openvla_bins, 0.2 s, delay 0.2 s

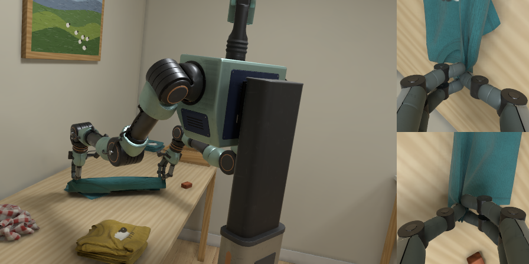R -166 208 1728, -41 86 30, -50 -49 72, 0, tips 0 -6 143, 12 6 145, -12 7 145. L -511 188 1559, -27 81 53, 32 59 -74, 0, tips 0 5 142, 12 -5 145, -12 -6 145. Base. Camera 646, 12 -97 -19

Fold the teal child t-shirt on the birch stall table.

129 135 125 125 126 128 0 128 128 128 128 128 128 128 128 128 129 137 125 125 128 127 0 128 128 128 128 128 128 128 128 128 128 128 128
